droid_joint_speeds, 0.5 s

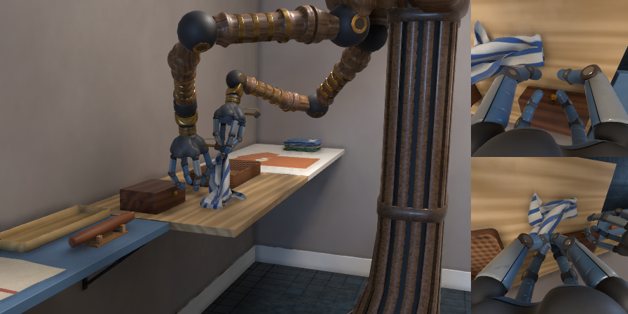R joints 51 51 -85 115 67 -90 12, 588 -68 188, 0 39 -92, 71 65 27, 2, tips 0 -11 180, 9 -1 181, 2 10 180, -12 1 180. L joints 44 89 -122 106 85 -50 17, 614 170 97, 0 -20 -98, -71 69 -14, 50, tips 0 35 179, 35 0 179, 0 -34 179, -34 0 179. Torso joints 465. Base. Camera -209 1913 494, 35 -92 -16, -93 -36 1

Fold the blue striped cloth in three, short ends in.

[0.00, 0.00, 0.00, 0.00, 0.00, 0.00, 0.00, 1.00, 0.000, 0.000, 0.000, 0.000, 0.000, 0.000, 0.000, 0.000, 0.000, 0.000, 0.000, 0.000, -0.07, -0.06, -0.04, 0.06, -0.16, 0.02, 0.20, 0.75, 0.000, 0.000, 0.000, 0.000, 0.000, 0.000, 0.000, 0.000, 0.000, 0.000, 0.000, 0.000, -0.002, 0.000, 0.000, 0.000]
